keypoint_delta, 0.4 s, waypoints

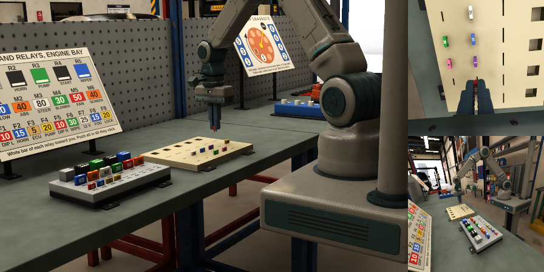R 23 305 1511, 1 100 0, -79 1 61, 4. Base. Camera 1247, -1 22 98, 100 4 0

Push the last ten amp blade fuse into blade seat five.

R406487361498500502505500497 B500500500
